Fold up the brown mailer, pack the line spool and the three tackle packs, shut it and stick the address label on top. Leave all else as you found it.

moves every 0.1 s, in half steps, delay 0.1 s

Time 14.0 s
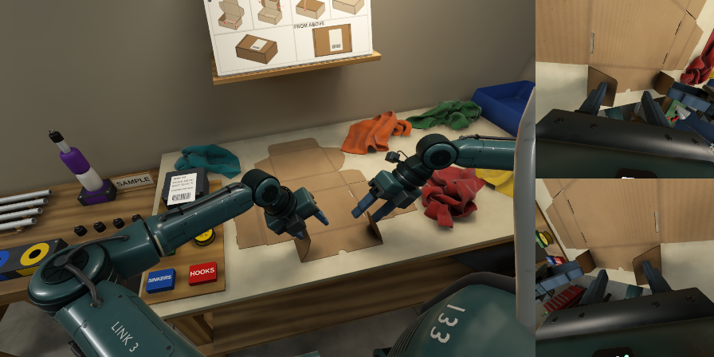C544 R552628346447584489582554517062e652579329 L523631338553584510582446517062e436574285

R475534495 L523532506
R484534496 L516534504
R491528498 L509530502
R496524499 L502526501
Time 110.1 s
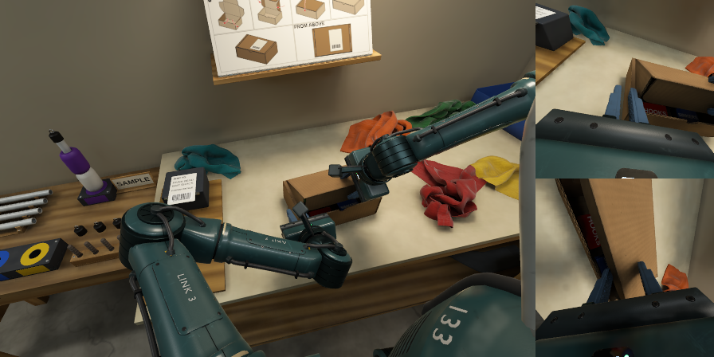C544 R546618364485586549475449582046e619534332 L509626350477541588597499526014e452574302

R501508504498500499506
R504508493
R506506479
R510508472
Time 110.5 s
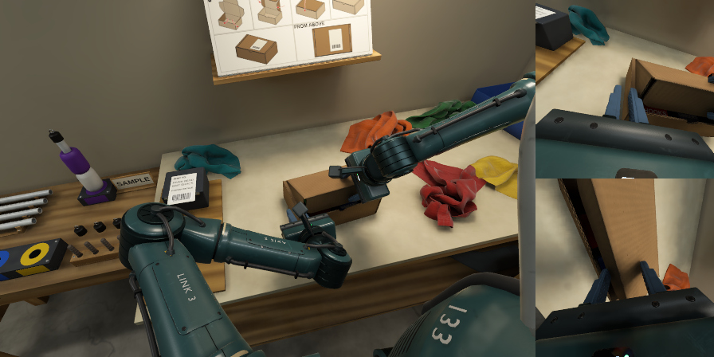C544 R546619362486586548475449583053e619534332 L509626350477541588597499526014e452574302

R508512472
R508522477e496500499
R505530482
R503534491
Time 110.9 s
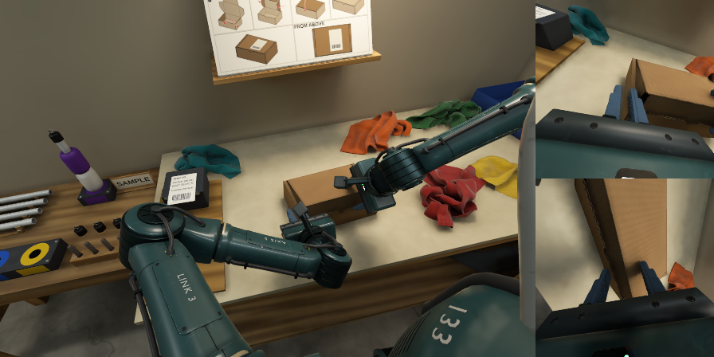C544 R548622357486586549475449582052e619534332 L509626350477541588597499526014e452574302

R503536495
R501534498
R500530500
R501520502
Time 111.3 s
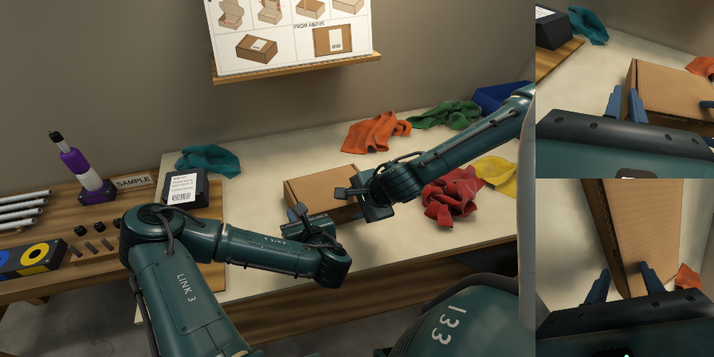C544 R548629356486586548475449583052e617538334 L509626350477541588597499526014e452574302

hold
hold
R500476500 L488486502492502509530e493474496
R500448500e507484489 L473458502493506517500e481450485
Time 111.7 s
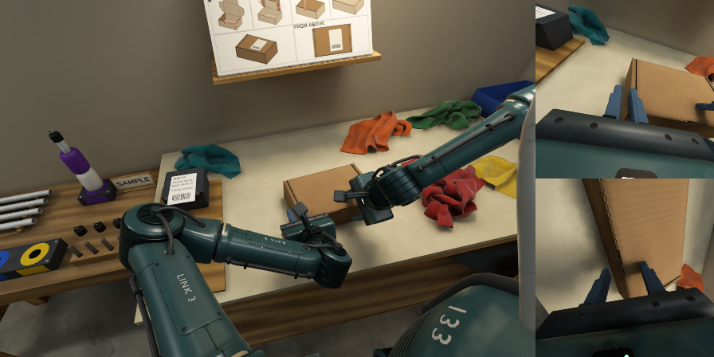C544 R548628356486587548475450583052e617538334 L509625350477543587597501525017e452573302

R503430503498504501500e522456477 L445454506498510534500e467440473
R511432507495510504500e523456474 L423474507499514551500e461448462
R523448522490524507500 L409490509499518559500e451470448
R534466536486536508500 L409494509499518559500e438498433
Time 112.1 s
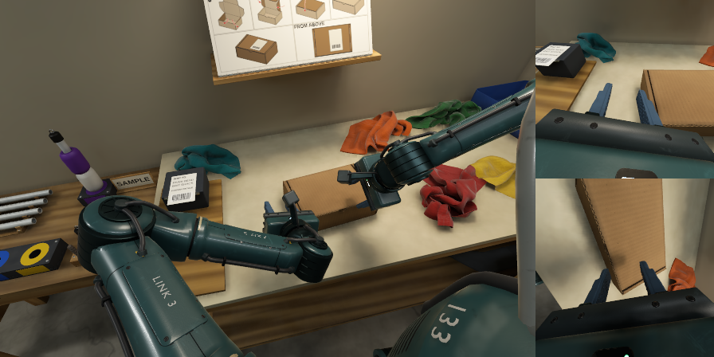C544 R551615358487588546483452586052e623530329 L494618351473536589593532515044e443563294

R539480545482542510500 L406496508499518559500e431520417
R539484547480544510500 L404498508499518559500e432526406
R539488547480546510500 L402500509500518561500e441530401
R541490544481546508500 L400504509500518561500e447534395
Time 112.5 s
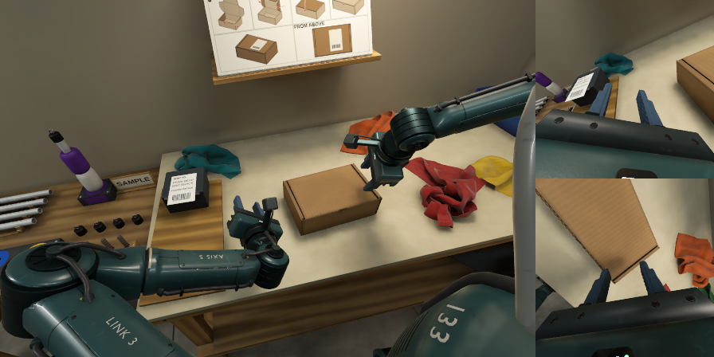C544 R559611368494593536515465592052e629532329 L475618353473525593573568503044e430567275

R539490545481544508500e507504502 L398508508499518559500e457532394
R538488543482542510500e516516506 L398510508501518558500e469530399
R539488545482544510500e516522506 L394514509502518560500e480528408
R539490545482544510500e511520507 L392516510499518559500e487518424
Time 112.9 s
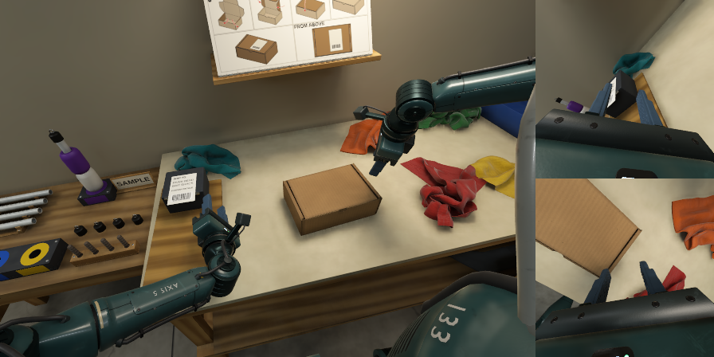C544 R567608377497597524546480586052e633535330 L453620355477513596537593496044e423574254

R536488543482544510500e504516507 L392518510499518559500
R533486540484540509500e502512506 L400518507500516554500
R523494527489526505500 L439514504500510535500
R507498510 L480504502500504513500
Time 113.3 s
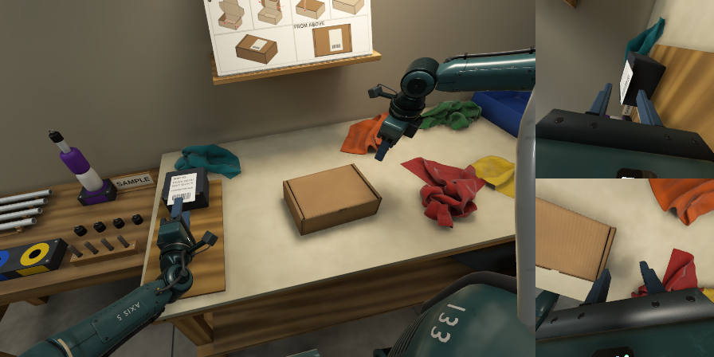C544 R574606385496599514568493573052e633538331 L434624356484507598501600493044e422575246

hold
hold
hold
hold
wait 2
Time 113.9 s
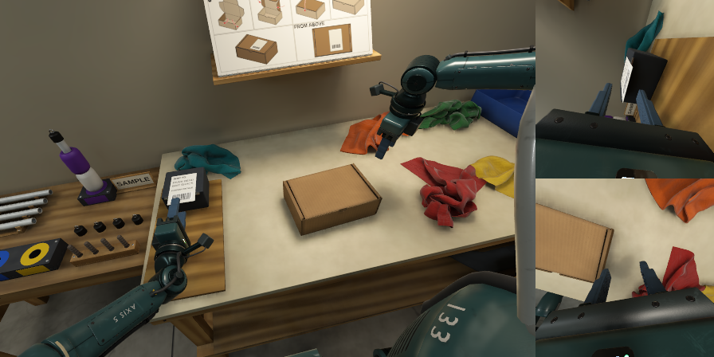C544 R574606385496599514569493572052e633538331 L434624356485507599501600493044e422575246

hold
L496500535500500500460
L493500565500500500460
R500500500 L493500554500500500462
hold
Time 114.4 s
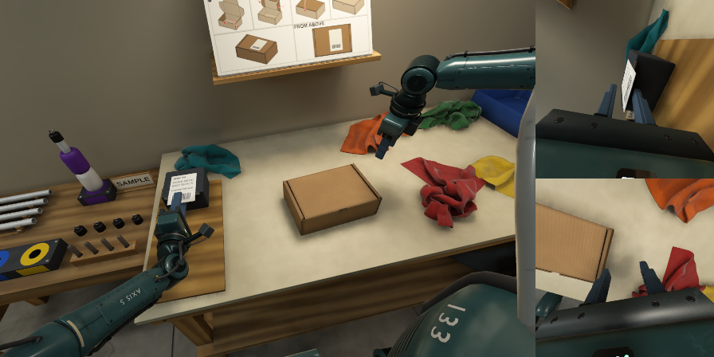C544 R574606385496599514569493572052e633538331 L433624366485507599500600493020e423575253

hold
hold
hold
hold
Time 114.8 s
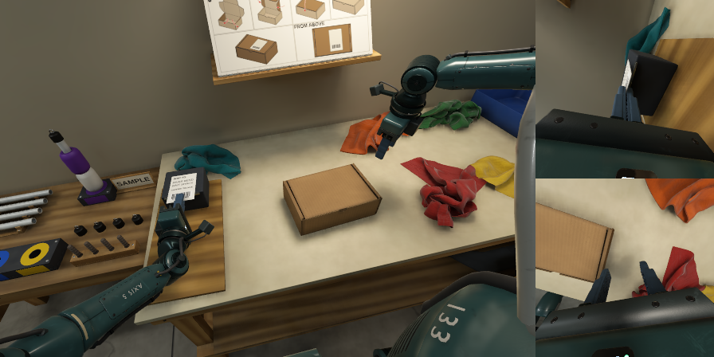C544 R574606385496599514569493572052e633538331 L432624365485507599501600493000e423575253

hold
hold
L499502498
L498502499
hold
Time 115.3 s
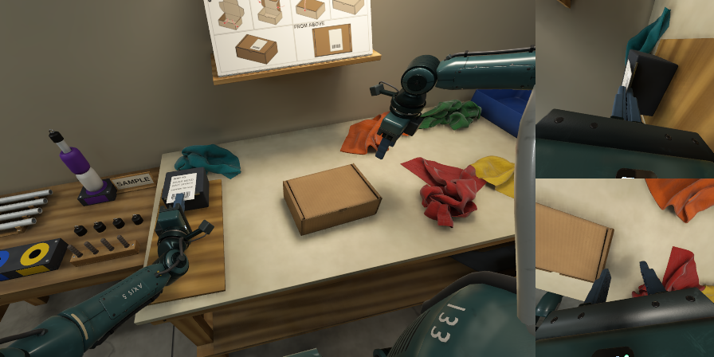C544 R574606385496599514569493572052e633538331 L432624365485507599501600493000e423575253

hold
R494502502500500500460 L500468494
R488504502500500500460 L505438488
R485502500500500500460 L516422485
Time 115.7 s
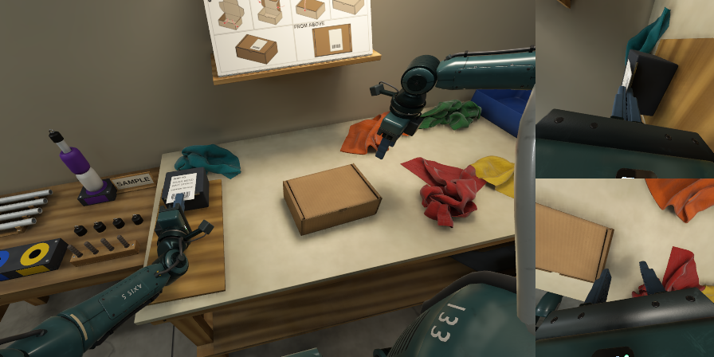C544 R573606385496599514569493572042e632538331 L432620365484507599501600493000e422574249

R486502502500500500462 L531426484
R487504504 L567448488500498500500e498486494
R488504502 L603474490499496498500e502488533
R488504502 L622492490498496499500e507492563
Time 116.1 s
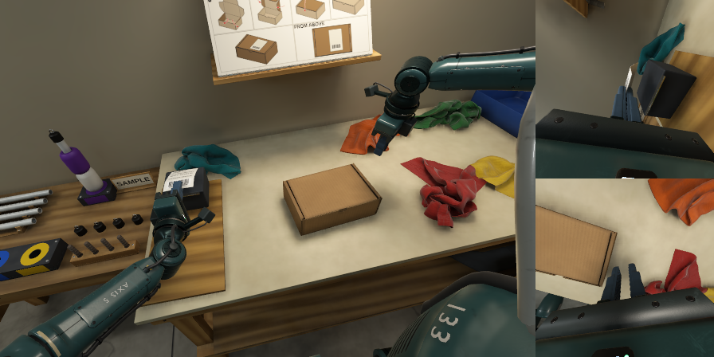C544 R570607385496599514569493572006e630538332 L442607362483507598501600493000e422571248

R486504502 L625500491498496501500e511498578
R484504503 L627500491498496501500e521500598
R487504504 L627500491498496501500
R489504503 L625500491500494500500
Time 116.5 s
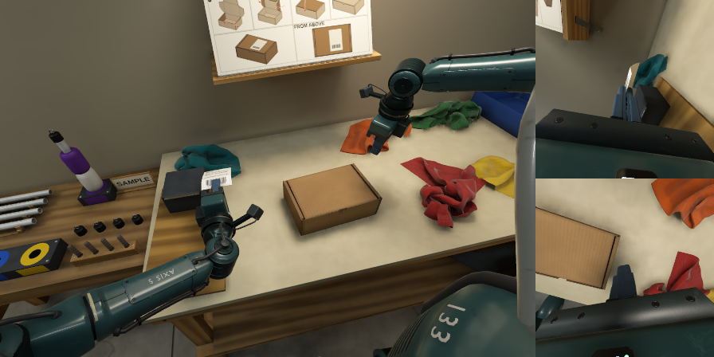C544 R567607386496599514569492572000e627539333 L468606360480509598501600491000e426571267

R486502502 L627502491500494500500e561516626
R486504502500502500500 L625500491499494498500
R488504502 L625498491498496501500
R488504502 L623500492498496501500e600532603
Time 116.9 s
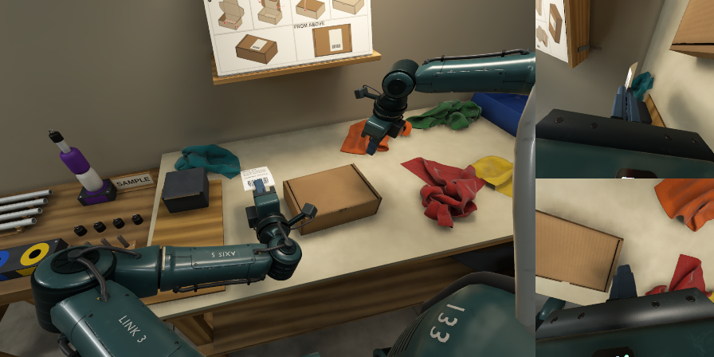C544 R565608386497599514569493572000e624540334 L495606358477509597502600491000e441576292

R486502502 L620500495498496501500e608526593
R486502502 L613502501499496498500e607526576
R486502502 L609502507498498499500e606528560
R486504502 L599504516498498499500e597522546
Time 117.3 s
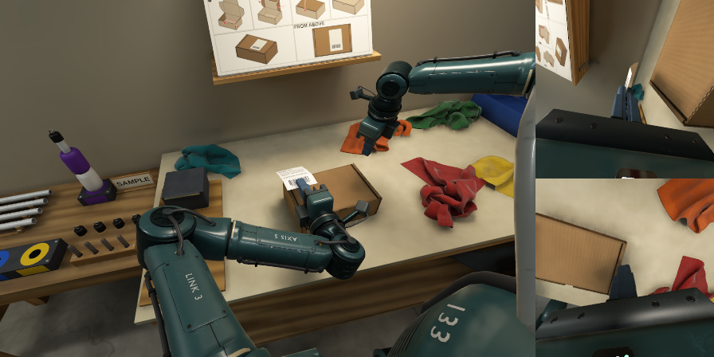C544 R562609387497599514569493572000e622541335 L519606357474511596503599490000e464581309

R486504502 L590506523498500499500e590518533
R487504504 L586508528498500499500e585514526
R489502503 L580508530496500499500
R492502500 L550504520
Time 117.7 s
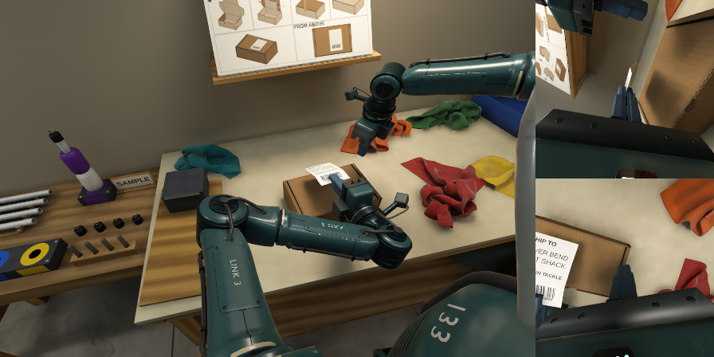C544 R559610387496599514569493572000e619541335 L539608362473513595503599488000e482585315

hold
R500500500
hold
hold
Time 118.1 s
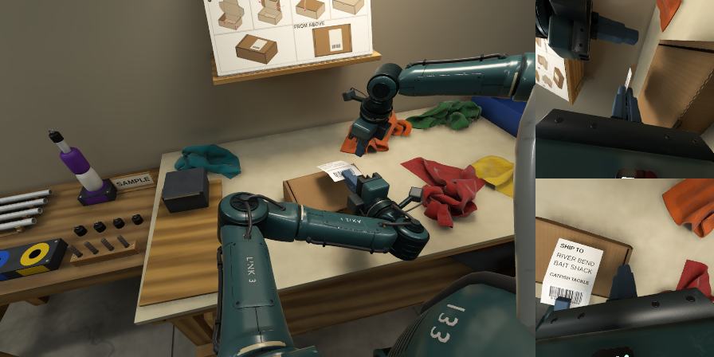C544 R558610387496599514569493572000e619541335 L543608364473514595503599487000e484585315

hold
R480506496 L500518500
R460514491 L501538502
R447520491e457506505 L501548502
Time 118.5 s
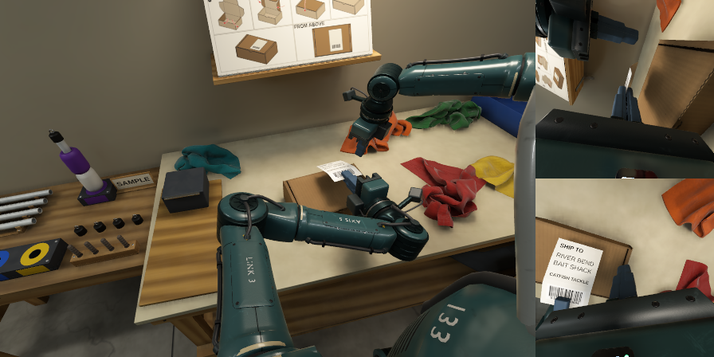C544 R556610387496599514569493572000e616542336 L543610364473514595503599487000e484587315

R448520493 L498544501
R449518490 L499538498
R451518490 L499532498
R453520491 L501530498
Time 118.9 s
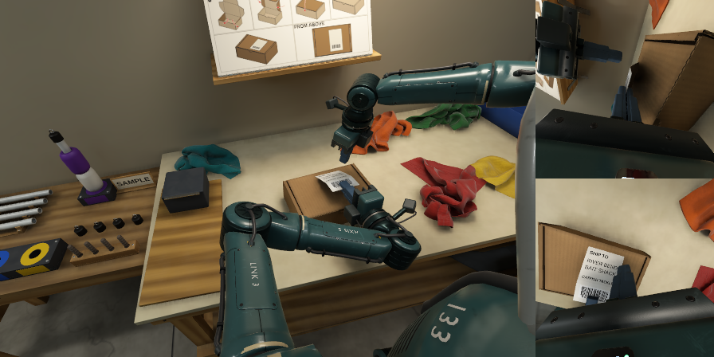C544 R545614385497599514569493572000e607545337 L543619364473514595503599487000e485592314

R458524492 L501528498
R472530496 L501518498
R487534498e486514502
R496532499e492512502 L500500500
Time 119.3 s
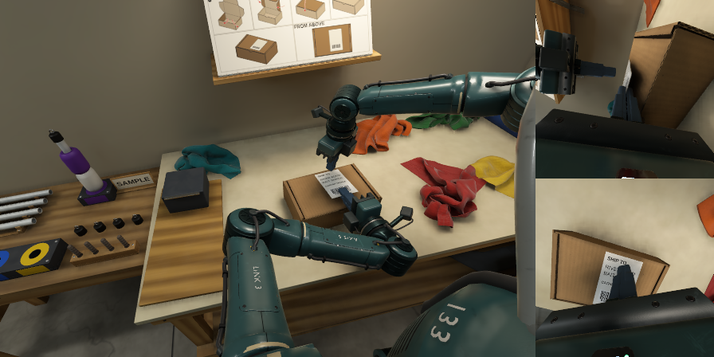C544 R538620384497599514569492572000e601548337 L543624363473514595503599487000e486594313

R498526499e496510501
R500524500e499512502
R500518500e501508502
R500512500e498504501
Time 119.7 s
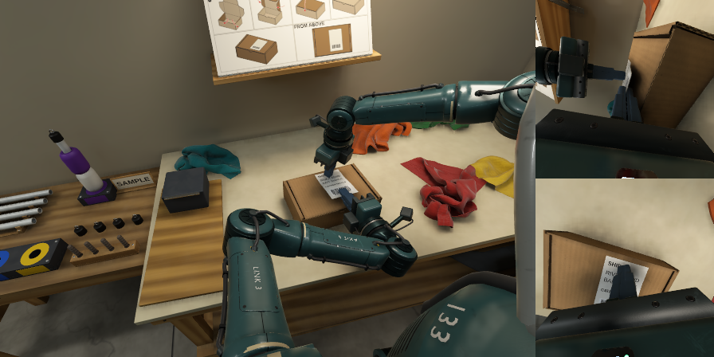C544 R537625384496599514569493572000e600550338 L543624364473514595503599487000e486594313

hold
hold
hold
L500500500500500500510
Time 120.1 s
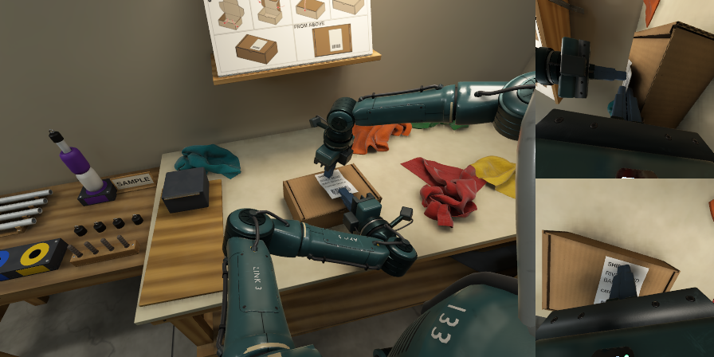C544 R537625384496599514569492572000e600550338 L543624364473514595503599487000e486594313

hold
hold
hold
L501500496
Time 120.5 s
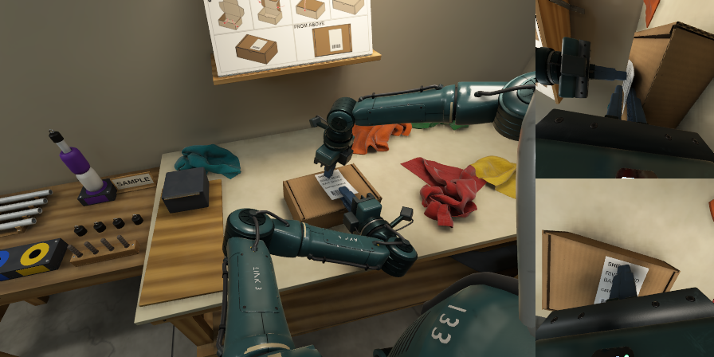C544 R537625384496599514569492572000e600550338 L543624364473514595503599487010e486594313

L507500475e509500502
L514502450e517504501
L519502440e514534490
L519502444e500594460
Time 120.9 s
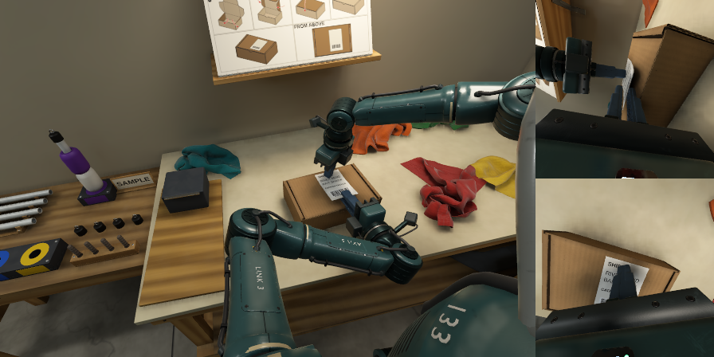C544 R537625384496599514569492572000e600550338 L545624357474513595503599487010e488597313

L511512455491500498500e492610446
L504528465482498495500e494584452
L504538480475500493500e497556463
L502544493470500492500e495540470
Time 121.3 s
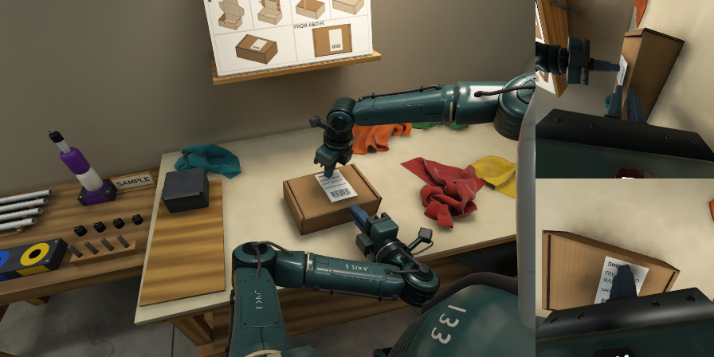C544 R537625384497599514569492572000e600550338 L547627347473523594506597478010e487615303

R504510486498500501500 L497538509475500493500
R511512467 L492526523486500496500
R515512452496500499500 L494514521495500497500
R517512445493500498500
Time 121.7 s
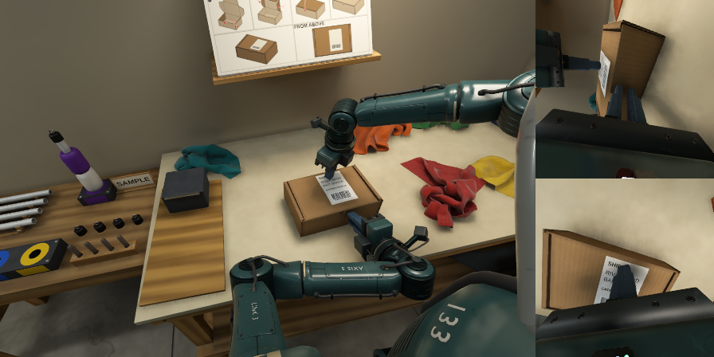C544 R538625380496599514570493571000e603548338 L547633349475537590510593465010e486617301

R516512443
R517512445493500496500e517482495 L497506509498500501500
R517512445e515484495 L496506507
R517512447493500498500e517484495
